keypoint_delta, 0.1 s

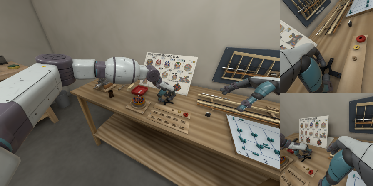R 414 259 367, -66 74 15, 24 1 97, 119, tips 21 -14 152, 30 130 154, 6 130 155. L 188 437 580, 2 100 1, -95 3 -32, 15, tips 24 -33 133, 26 -82 136, 9 -54 84. Base. Head 29 32. Camera 436, 0 54 84, 100 0 0

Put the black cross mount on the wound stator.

R500500500t500500500i500500500m500500500 L500478500514499505486500496t500494497i501509496m500500498 B500500500 E500500
